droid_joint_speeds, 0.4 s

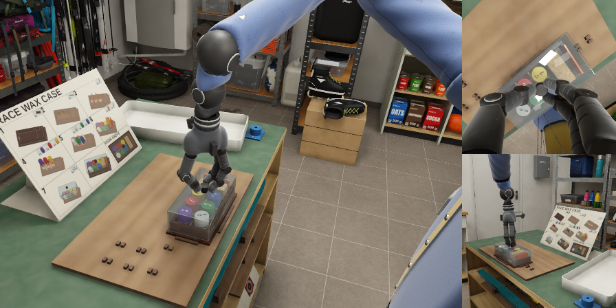R joints 118 20 -118 115 -67 12 -66, 681 -36 111, 7 -5 -100, -39 -92 2, 12, tips 0 -17 176, 15 18 177, -15 18 177. Torso joints 615. Camera 146 590 687, 51 -70 -51, -79 -61 6

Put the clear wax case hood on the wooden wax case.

[-0.01, 0.00, 0.00, 0.00, 0.00, -0.01, 0.00, 0.90, 0.000, -0.047, 0.019, 0.000, 0.041, 0.014, 0.000, 0.043, 0.015, 0.000]
